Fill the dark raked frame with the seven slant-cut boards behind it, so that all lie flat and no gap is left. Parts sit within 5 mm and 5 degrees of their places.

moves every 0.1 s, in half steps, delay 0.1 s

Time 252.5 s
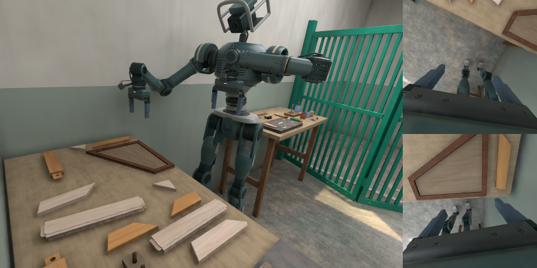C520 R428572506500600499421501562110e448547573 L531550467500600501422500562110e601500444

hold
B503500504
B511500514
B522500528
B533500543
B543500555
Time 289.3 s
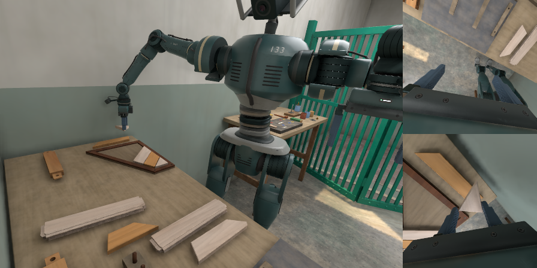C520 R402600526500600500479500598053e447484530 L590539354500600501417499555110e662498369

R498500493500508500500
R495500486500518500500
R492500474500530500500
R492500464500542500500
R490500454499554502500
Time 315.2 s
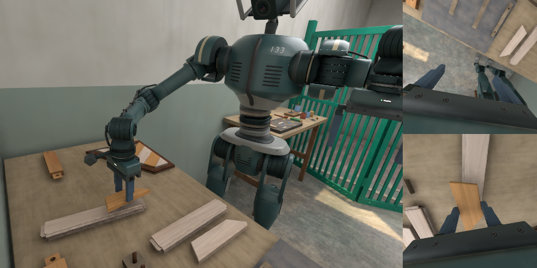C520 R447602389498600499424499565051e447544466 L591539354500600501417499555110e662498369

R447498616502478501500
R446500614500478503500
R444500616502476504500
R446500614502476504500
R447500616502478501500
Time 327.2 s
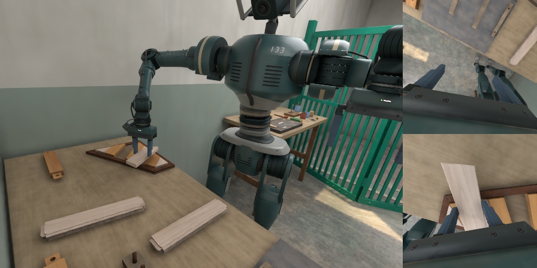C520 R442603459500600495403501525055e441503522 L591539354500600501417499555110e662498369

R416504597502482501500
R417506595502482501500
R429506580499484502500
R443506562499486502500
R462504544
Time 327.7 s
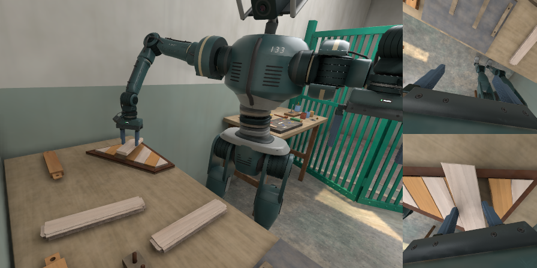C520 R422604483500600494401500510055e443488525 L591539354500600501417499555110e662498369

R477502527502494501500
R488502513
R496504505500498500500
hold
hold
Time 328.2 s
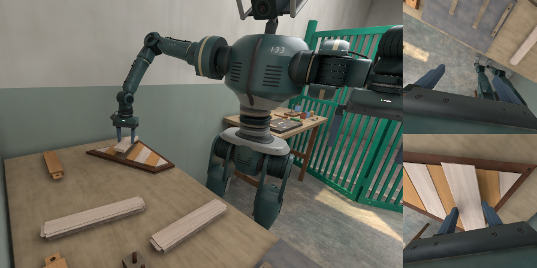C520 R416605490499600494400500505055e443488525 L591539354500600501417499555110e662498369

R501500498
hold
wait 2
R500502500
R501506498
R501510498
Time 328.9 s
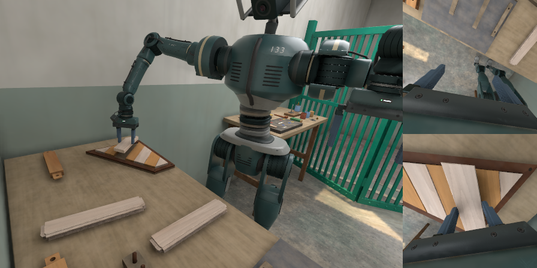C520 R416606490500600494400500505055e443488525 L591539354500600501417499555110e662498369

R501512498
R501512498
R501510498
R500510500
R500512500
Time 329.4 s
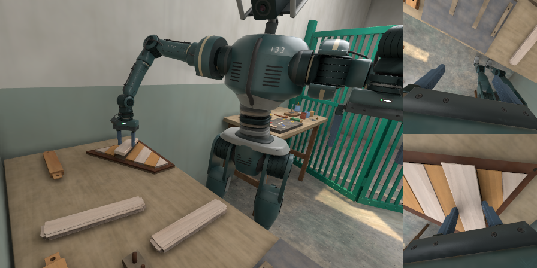C520 R416609489500600494400500505055e443491525 L591539354500600501417499555110e662498369

R502512501
R502512501
R500510500
R500510500
R499510502
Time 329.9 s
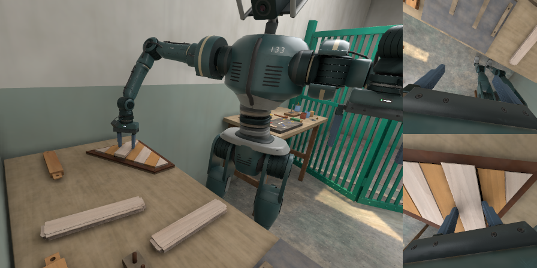C520 R416612489500600494400500505055e442494524 L591539354500600501417499555110e662498369

R501506506
R500502507
R500500507
R499500504500500500510
R500500503500500500507
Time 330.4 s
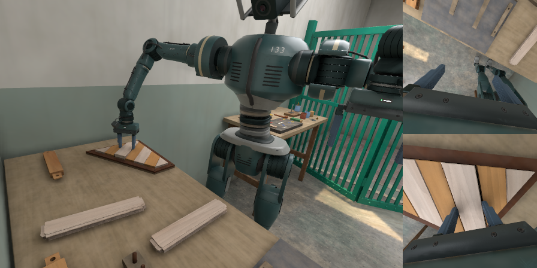C520 R416613490499600494400500505055e442495524 L591539354500600501417499555110e662498369

hold
hold
hold
hold
R500486497
R501470498500500500520
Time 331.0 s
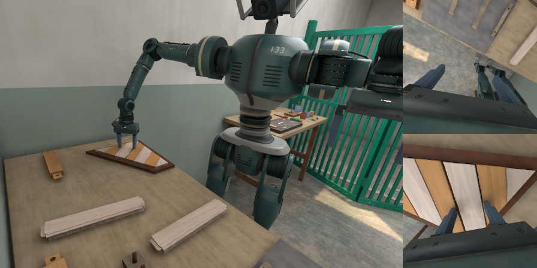C520 R416613491500600494400500505062e442495524 L591539354500600501417499555110e662498369

R508448499
R518430499503500500500e517438511
R530414497506500499500
R537408498506500499500
R534418498506500499500
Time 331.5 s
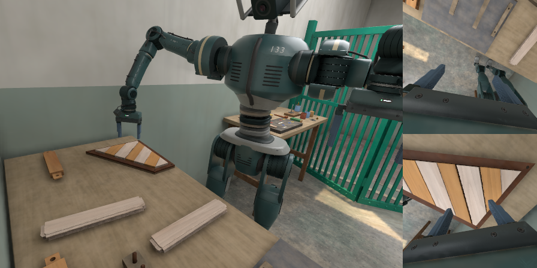C520 R420596490499600497400500505082e446481526 L591539354500600501417499555110e662498369

R527432498506500499500
R517452498
R510470500
R504484501
hold
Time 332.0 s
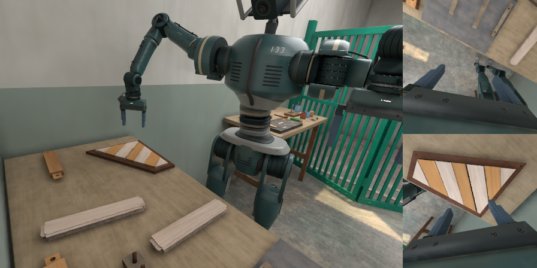C520 R426582490500600500400500505082e452467526 L591539354500600501417499555110e662498369

hold
R500502500
hold
hold
hold
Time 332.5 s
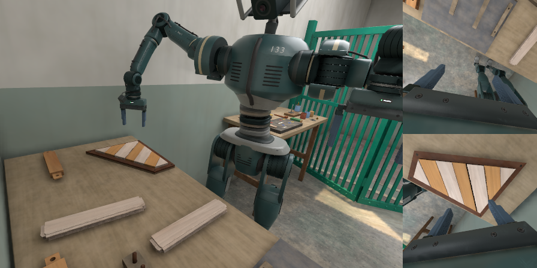C520 R426582490500600500400500505082e452467527 L591539354500600501417499555110e662498369

hold
hold
hold
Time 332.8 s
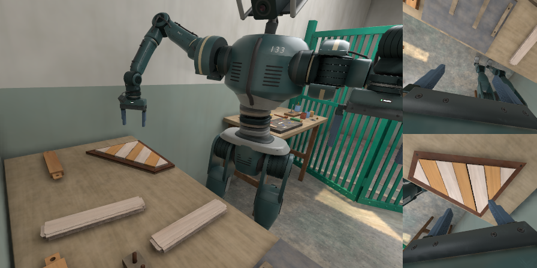C520 R426582490500600500400500505082e452467527 L591539354500600501417499555110e662498369

hold
hold
hold
hold
hold
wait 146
done
